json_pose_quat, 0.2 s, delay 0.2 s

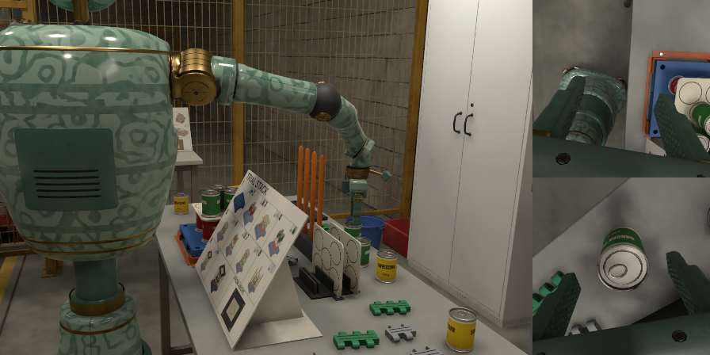R 278 -702 96, 0 0 -100, -98 19 0, 82. L 367 -62 354, 21 0 -98, 4 -100 0, 66. Base. Camera -1150 -276 563, 97 -10 -23, -10 -99 1
{"right": {"position": [0.278, -0.702, 0.096], "rotation": [0.001, -0.637, 0.771, 0.001], "gripper": 0.082}, "left": {"position": [0.367, -0.062, 0.354], "rotation": [0.000, 0.994, 0.018, 0.107], "gripper": 0.066}, "base": [0.000, 0.000, 0.000]}

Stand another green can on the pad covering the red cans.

{"right": {"position": [0.279, -0.696, 0.060], "rotation": [0.001, -0.637, 0.771, 0.000]}, "base": [0.000, 0.000, 0.001]}
